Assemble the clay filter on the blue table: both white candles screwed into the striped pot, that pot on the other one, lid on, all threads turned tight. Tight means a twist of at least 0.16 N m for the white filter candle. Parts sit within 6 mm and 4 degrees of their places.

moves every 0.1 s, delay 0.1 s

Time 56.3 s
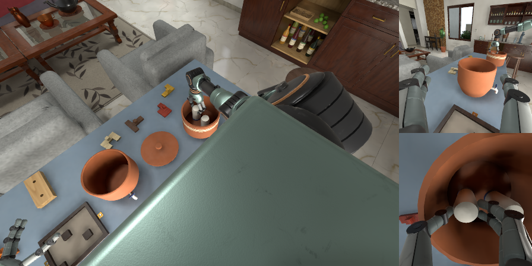C562 R495698399500600500570500428042t500470645i512529646m488529646e531612333 L360667247528509596596499472126t500575645i512426647m488426647e402609190

hold
hold
Rt500511498i500493500m500491498
R500498499500497500500t500504500i500498500m500497500
R501496499500485500500t500499500i500501500m500501500
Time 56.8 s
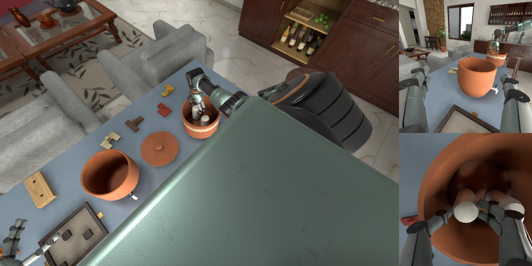C562 R495698399500600500568500427042t500470645i512529646m488529646e530612333 L360667247528509596596499472126t500575645i512426647m488426647e402609190

R501496499500470500500t500498500i500502500m500502500
R501496499501456500500t500497499i500503499m500503499
R502497499501448500500t500497500m500503500
R502499499500445500500t500497500m500502500
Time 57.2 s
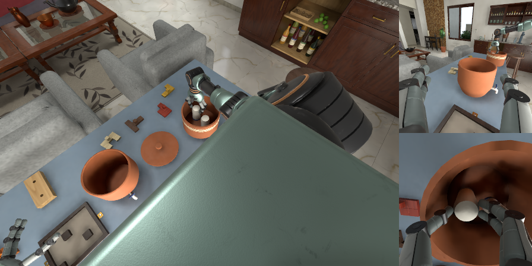C562 R495697399500600500592500462047t500468646i512532647m488532647e532612332 L360667247528509596596498472126t500575645i512426647m488426647e402609190

R501499500500444500500i500501500
R500499500500443500500
R501499500500443500500
R501499499500444500500i500501500
